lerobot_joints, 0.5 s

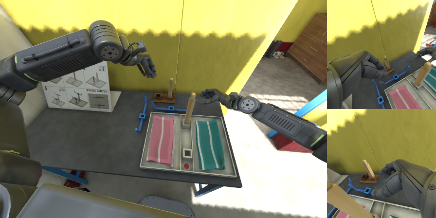R joints 65 50 -82 92 109 -15 31, 593 -95 172, -4 86 -51, 100 6 2, 45, tips 13 11 105, 18 68 105, 3 68 105, -10 68 103, -23 70 92. L joints 93 57 -79 118 73 -65 75, 523 131 326, 1 -43 -90, -100 -2 0, 0, tips 13 -37 105, 18 -45 106, 4 -42 105, -11 -42 102, -23 -44 92. Torso joints 743. Base. Camera 130 14 608, 63 12 -77, 19 -98 0
{"right_j1.pos": 64.6, "right_j2.pos": 50.0, "right_j3.pos": -81.5, "right_j4.pos": 91.6, "right_j5.pos": 109.3, "right_j6.pos": -15.4, "right_j7.pos": 30.7, "right_grip.pos": 56, "right_thumb_x.pos": 13.0, "right_thumb_y.pos": 10.6, "right_thumb_z.pos": 104.7, "right_index_x.pos": 17.9, "right_index_y.pos": 67.9, "right_index_z.pos": 105.5, "right_middle_x.pos": 3.2, "right_middle_y.pos": 68.3, "right_middle_z.pos": 105.4, "right_ring_x.pos": -10.4, "right_ring_y.pos": 68.3, "right_ring_z.pos": 102.6, "right_little_x.pos": -23.2, "right_little_y.pos": 70.2, "right_little_z.pos": 91.7, "left_j1.pos": 93.2, "left_j2.pos": 57.0, "left_j3.pos": -78.7, "left_j4.pos": 117.8, "left_j5.pos": 73.1, "left_j6.pos": -64.9, "left_j7.pos": 74.6, "left_grip.pos": 0, "left_thumb_x.pos": 12.5, "left_thumb_y.pos": -37.4, "left_thumb_z.pos": 104.7, "left_index_x.pos": 18.1, "left_index_y.pos": -45.2, "left_index_z.pos": 105.6, "left_middle_x.pos": 3.5, "left_middle_y.pos": -42.1, "left_middle_z.pos": 105.5, "left_ring_x.pos": -10.7, "left_ring_y.pos": -42.0, "left_ring_z.pos": 101.7, "left_little_x.pos": -23.1, "left_little_y.pos": -43.9, "left_little_z.pos": 91.6, "t1.pos": 742.6, "forward.pos": 0.0, "left.pos": 0.0, "turn_left.pos": 0.0}

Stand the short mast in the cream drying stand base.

{"right_j1.pos": 86.3, "right_j2.pos": 36.0, "right_j3.pos": -98.2, "right_j4.pos": 76.7, "right_j5.pos": 82.6, "right_j6.pos": -30.3, "right_j7.pos": 56.6, "right_grip.pos": 56, "right_thumb_x.pos": 13.0, "right_thumb_y.pos": 10.7, "right_thumb_z.pos": 104.7, "right_index_x.pos": 17.9, "right_index_y.pos": 68.1, "right_index_z.pos": 105.5, "right_middle_x.pos": 3.2, "right_middle_y.pos": 68.4, "right_middle_z.pos": 105.4, "right_ring_x.pos": -10.4, "right_ring_y.pos": 68.5, "right_ring_z.pos": 102.7, "right_little_x.pos": -22.9, "right_little_y.pos": 70.8, "right_little_z.pos": 91.5, "left_j1.pos": 93.2, "left_j2.pos": 57.1, "left_j3.pos": -78.7, "left_j4.pos": 117.8, "left_j5.pos": 73.0, "left_j6.pos": -64.8, "left_j7.pos": 74.7, "left_grip.pos": 0, "left_thumb_x.pos": 13.4, "left_thumb_y.pos": -41.7, "left_thumb_z.pos": 103.2, "left_index_x.pos": 17.8, "left_index_y.pos": -42.4, "left_index_z.pos": 104.6, "left_middle_x.pos": 3.7, "left_middle_y.pos": -40.3, "left_middle_z.pos": 104.8, "left_ring_x.pos": -10.8, "left_ring_y.pos": -42.4, "left_ring_z.pos": 101.7, "left_little_x.pos": -23.0, "left_little_y.pos": -44.0, "left_little_z.pos": 91.6, "t1.pos": 743.2, "forward.pos": 0.0, "left.pos": 0.1, "turn_left.pos": 0.0}
